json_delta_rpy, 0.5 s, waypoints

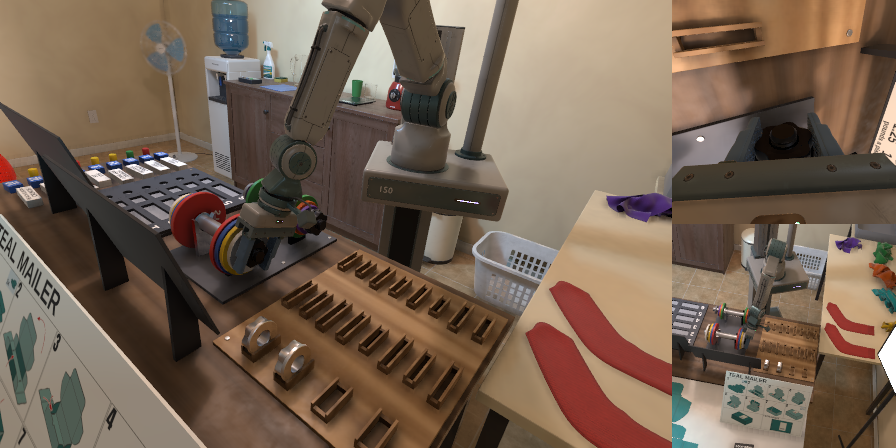R 494 -284 53, 23 -28 -93, 84 -43 34, 54. Base. Camera 1057 -20 471, -87 -16 -47, -22 97 7

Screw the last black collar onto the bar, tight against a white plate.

{"arm": {"position": {"x": 2.4, "y": 0.6, "z": -1.2}, "rotation": {"roll": -0.6, "pitch": -1.5, "yaw": 0.0}, "grip": 0.62}, "base": {"forward": 0.1, "left": 0.0, "turn_left": 0.0}}
